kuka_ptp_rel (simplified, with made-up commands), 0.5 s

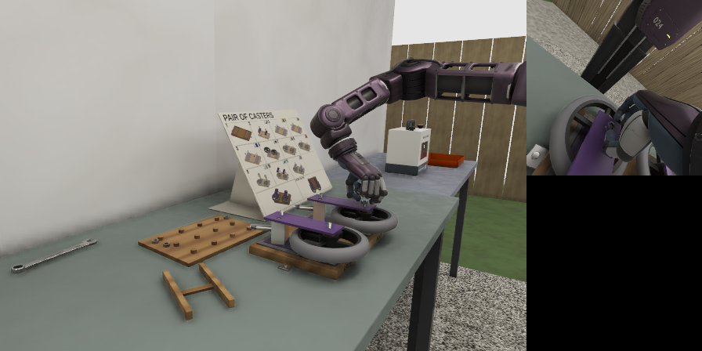R joints 98 27 -119 82 137 -81 -118, 433 -83 80, 0 0 -100, -94 35 0, 11, tips 15 23 90, 14 56 92, 6 37 62, -8 34 55, -18 33 50. Torso joints 642. Base. Camera 371 726 307, 34 -92 -21, -94 -35 1

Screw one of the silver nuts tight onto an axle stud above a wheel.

PTP_REL {A1 0.23, A2 0.26, A3 -0.05, A4 1.05, A5 -0.56, A6 0.69, A7 0.60}
GRIP(3.6)
SET_thumb({thumb_x 0.0, thumb_y 5.1, thumb_z 0.0})
SET_index({index_x 0.8, index_y -5.2, index_z 0.1})
